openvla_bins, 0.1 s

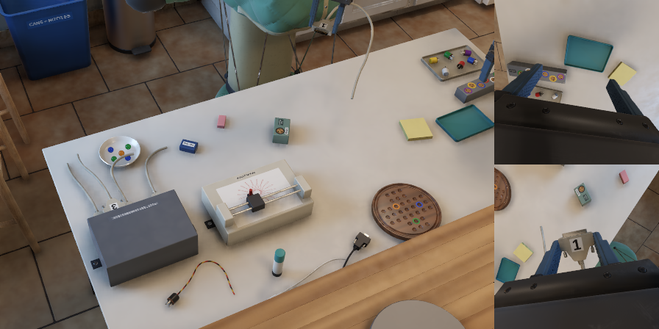R 202 -369 1640, -18 85 50, -92 -32 22, 54. L 696 -257 1706, -5 65 76, -89 32 -33, 110. Camera 1283, 5 -66 -75

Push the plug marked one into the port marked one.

110 138 122 129 123 123 102 128 128 128 128 128 128 255
